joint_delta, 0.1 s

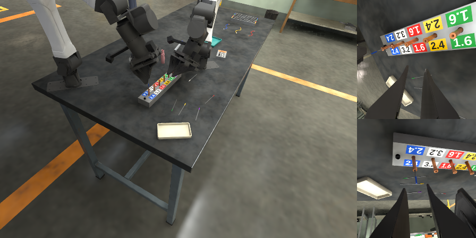R joints 55 -5 116 39 85 -8, 246 -27 902, 22 45 -87, -90 44 0, 30. L joints 38 -28 142 32 74 51, 208 86 885, 25 -54 -81, -7 82 -57, 24. Camera 832 -151 1317, -63 29 -72, 35 93 8

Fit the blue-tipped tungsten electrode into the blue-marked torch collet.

R500500384573500500499 L497425480572498497500
